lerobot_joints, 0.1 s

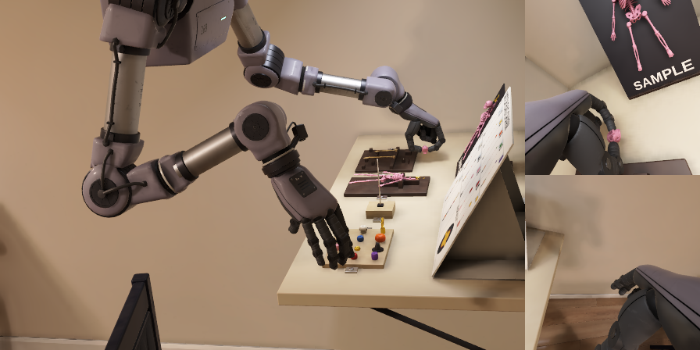R joints -20 10 136 0 -90 40, 326 -305 162, -8 23 -97, 84 -50 -19, 96, tips 15 -12 123, 26 105 124, 5 106 125, -16 106 122, -40 102 103. L joints -4 39 77 29 -42 20, 426 586 27, -4 -1 -100, -93 -37 4, 5, tips 16 -31 108, 22 -59 109, 5 -45 63, -12 -42 56, -28 -39 51. Torso joints 690. Base. Camera 628 -1578 724, -28 91 -32, 96 26 -11
{"right_j1.pos": -19.9, "right_j2.pos": 9.9, "right_j3.pos": 136.0, "right_j4.pos": -0.1, "right_j5.pos": -90.3, "right_j6.pos": 40.1, "right_grip.pos": 100, "right_thumb_x.pos": 15.0, "right_thumb_y.pos": -12.1, "right_thumb_z.pos": 123.1, "right_index_x.pos": 25.9, "right_index_y.pos": 105.5, "right_index_z.pos": 124.4, "right_middle_x.pos": 5.0, "right_middle_y.pos": 106.4, "right_middle_z.pos": 125.3, "right_ring_x.pos": -16.1, "right_ring_y.pos": 106.2, "right_ring_z.pos": 121.7, "right_little_x.pos": -39.7, "right_little_y.pos": 102.0, "right_little_z.pos": 103.2, "left_j1.pos": -4.4, "left_j2.pos": 39.1, "left_j3.pos": 77.0, "left_j4.pos": 28.9, "left_j5.pos": -42.4, "left_j6.pos": 19.7, "left_grip.pos": 6, "left_thumb_x.pos": 15.6, "left_thumb_y.pos": -31.3, "left_thumb_z.pos": 108.0, "left_index_x.pos": 21.9, "left_index_y.pos": -58.5, "left_index_z.pos": 109.1, "left_middle_x.pos": 5.0, "left_middle_y.pos": -44.7, "left_middle_z.pos": 63.0, "left_ring_x.pos": -11.7, "left_ring_y.pos": -41.9, "left_ring_z.pos": 56.1, "left_little_x.pos": -27.6, "left_little_y.pos": -39.4, "left_little_z.pos": 51.3, "t1.pos": 689.7, "forward.pos": 0.0, "left.pos": 0.0, "turn_left.pos": 0.0}

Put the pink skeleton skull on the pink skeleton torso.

{"right_j1.pos": -19.9, "right_j2.pos": 10.0, "right_j3.pos": 136.0, "right_j4.pos": 0.0, "right_j5.pos": -90.3, "right_j6.pos": 40.2, "right_grip.pos": 100, "right_thumb_x.pos": 15.0, "right_thumb_y.pos": -12.0, "right_thumb_z.pos": 123.1, "right_index_x.pos": 25.9, "right_index_y.pos": 105.4, "right_index_z.pos": 124.4, "right_middle_x.pos": 5.0, "right_middle_y.pos": 106.3, "right_middle_z.pos": 125.3, "right_ring_x.pos": -16.1, "right_ring_y.pos": 106.2, "right_ring_z.pos": 121.8, "right_little_x.pos": -39.7, "right_little_y.pos": 102.0, "right_little_z.pos": 103.2, "left_j1.pos": -9.2, "left_j2.pos": 42.1, "left_j3.pos": 83.9, "left_j4.pos": 29.3, "left_j5.pos": -40.7, "left_j6.pos": 20.8, "left_grip.pos": 0, "left_thumb_x.pos": 16.6, "left_thumb_y.pos": -35.5, "left_thumb_z.pos": 106.3, "left_index_x.pos": 22.0, "left_index_y.pos": -54.4, "left_index_z.pos": 107.3, "left_middle_x.pos": 5.0, "left_middle_y.pos": -44.7, "left_middle_z.pos": 62.9, "left_ring_x.pos": -11.4, "left_ring_y.pos": -41.1, "left_ring_z.pos": 56.5, "left_little_x.pos": -27.2, "left_little_y.pos": -39.1, "left_little_z.pos": 52.1, "t1.pos": 689.8, "forward.pos": 0.0, "left.pos": 0.1, "turn_left.pos": 0.0}
